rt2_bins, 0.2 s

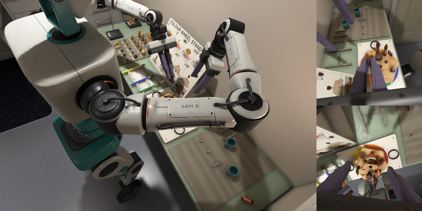R 452 -195 237, -20 17 -97, -64 -77 0, 90. L 403 -84 222, -14 -66 -74, -98 19 2, 10. Base. Camera -13 -482 787, 38 44 -82, 77 -63 2

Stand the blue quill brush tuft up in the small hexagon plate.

0 128 128 128 128 128 128 75 120 103 151 70 138 100 254 128 128 128
